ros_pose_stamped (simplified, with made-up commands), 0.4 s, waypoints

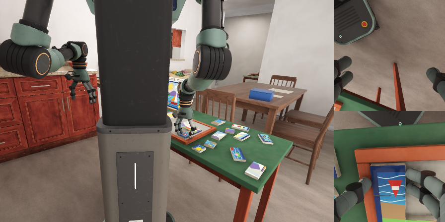R 192 -237 32, -6 -6 -100, 80 59 -8, 48, tips 0 -34 146, 12 31 147, -12 31 147. L 290 277 185, 0 0 -100, 47 88 0, 103, tips 0 61 145, 12 -59 147, -12 -59 147. Base. Camera -596 -20 422, 94 -14 -32, -13 -99 5
right_pose: {position: {x: 0.1922, y: -0.2368, z: 0.0317}, orientation: {x: -0.452, y: -0.891, z: 0.038, w: 0.013}}
right_gripper: {position: 0.0475}
right_thumb: {thumb_x: 0.0000, thumb_y: -0.0338, thumb_z: 0.1457}
right_index: {index_x: 0.0115, index_y: 0.0307, index_z: 0.1465}
right_middle: {middle_x: -0.0115, middle_y: 0.0308, middle_z: 0.1465}
left_pose: {position: {x: 0.2902, y: 0.2765, z: 0.1849}, orientation: {x: 0.240, y: 0.971, z: 0.000, w: 0.001}}
left_gripper: {position: 0.1032}
left_thumb: {thumb_x: 0.0000, thumb_y: 0.0609, thumb_z: 0.1454}
left_index: {index_x: 0.0115, index_y: -0.0594, index_z: 0.1466}
left_middle: {middle_x: -0.0115, middle_y: -0.0594, middle_z: 0.1469}
base: {forward: 0.0000, left: 0.0000, turn_left: 0.000}

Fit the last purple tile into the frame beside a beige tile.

right_pose: {position: {x: 0.1980, y: -0.2588, z: 0.0632}, orientation: {x: -0.449, y: -0.893, z: 0.036, w: 0.020}}
right_gripper: {position: 0.0617}
right_thumb: {thumb_x: 0.0000, thumb_y: -0.0399, thumb_z: 0.1457}
right_index: {index_x: 0.0115, index_y: 0.0387, index_z: 0.1465}
right_middle: {middle_x: -0.0115, middle_y: 0.0388, middle_z: 0.1465}
left_pose: {position: {x: 0.2905, y: 0.2763, z: 0.1849}, orientation: {x: 0.245, y: 0.970, z: -0.001, w: -0.002}}
left_gripper: {position: 0.1036}
left_thumb: {thumb_x: 0.0000, thumb_y: 0.0617, thumb_z: 0.1452}
left_index: {index_x: 0.0115, index_y: -0.0597, index_z: 0.1466}
left_middle: {middle_x: -0.0115, middle_y: -0.0597, middle_z: 0.1469}
base: {forward: -0.0001, left: -0.0001, turn_left: 0.000}
